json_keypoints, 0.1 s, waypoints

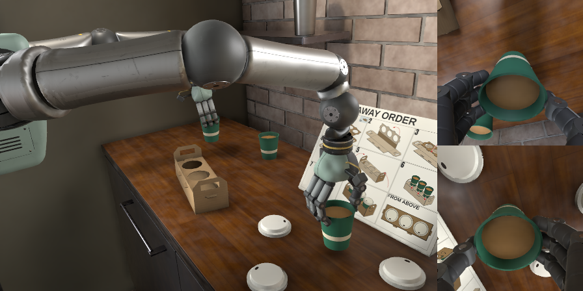R 621 -479 1015, 1 -1 -100, -95 31 -1, 69, tips 0 -46 145, 23 35 146, 0 40 147, -23 33 146. L 746 219 1059, 17 -9 -98, 50 87 1, 69, tips 0 47 145, 23 -34 146, 0 -39 147, -23 -34 146. Base. Camera 47 -909 1452, 51 78 -36, 82 -57 -8
{"right": {"points": [619.6, -478.4, 1135.3, 662.8, -492.7, 1015.7, 578.2, -465.6, 1014.9], "thumb": [0.0, -46.4, 145.0], "index": [23.0, 35.1, 146.5], "middle": [0.0, 40.2, 146.9], "ring": [-23.0, 33.3, 146.5]}, "left": {"points": [724.8, 230.1, 1176.2, 767.7, 257.8, 1058.9, 723.4, 180.9, 1058.1], "thumb": [0.0, 47.1, 145.0], "index": [23.0, -34.4, 146.4], "middle": [0.0, -39.3, 146.9], "ring": [-23.0, -33.6, 146.3]}, "base": [0.0, 0.0, 0.000]}

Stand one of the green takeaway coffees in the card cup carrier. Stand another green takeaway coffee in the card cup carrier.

{"right": {"points": [620.3, -478.7, 1134.3, 656.9, -490.9, 1014.6, 585.3, -468.0, 1014.0], "thumb": [0.0, -38.4, 144.5], "index": [23.0, 31.2, 145.7], "middle": [0.0, 31.0, 146.0], "ring": [-23.0, 29.6, 145.8]}, "left": {"points": [699.1, 214.6, 1233.3, 742.2, 222.1, 1115.6, 687.1, 172.9, 1115.4], "thumb": [0.0, 38.1, 144.4], "index": [23.0, -30.1, 145.8], "middle": [0.0, -30.0, 145.8], "ring": [-23.0, -30.5, 145.4]}, "base": [0.2, 0.6, 0.000]}
